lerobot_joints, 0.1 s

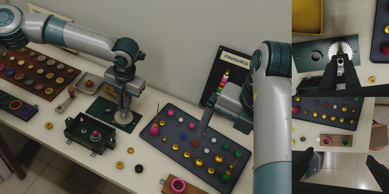R joints 143 58 -115 86 -64 113 -153, 523 -474 293, 0 0 -100, 0 -100 0, 128. L joints 109 0 -102 74 111 -84 78, 618 -107 62, 0 0 -100, 12 -99 0, 14. Torso joints 559. Camera 136 -456 822, 57 32 -76, 55 -83 7
{"right_j1.pos": 143.1, "right_j2.pos": 57.6, "right_j3.pos": -114.9, "right_j4.pos": 85.7, "right_j5.pos": -64.3, "right_j6.pos": 112.9, "right_j7.pos": -152.7, "right_grip.pos": 100, "left_j1.pos": 108.7, "left_j2.pos": -0.3, "left_j3.pos": -101.7, "left_j4.pos": 74.1, "left_j5.pos": 111.3, "left_j6.pos": -84.1, "left_j7.pos": 78.4, "left_grip.pos": 11, "t1.pos": 559.0}

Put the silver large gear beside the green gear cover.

{"right_j1.pos": 143.1, "right_j2.pos": 57.6, "right_j3.pos": -114.9, "right_j4.pos": 85.7, "right_j5.pos": -64.3, "right_j6.pos": 112.9, "right_j7.pos": -152.8, "right_grip.pos": 100, "left_j1.pos": 108.6, "left_j2.pos": -0.5, "left_j3.pos": -101.8, "left_j4.pos": 74.1, "left_j5.pos": 111.2, "left_j6.pos": -84.0, "left_j7.pos": 78.4, "left_grip.pos": 28, "t1.pos": 559.1}
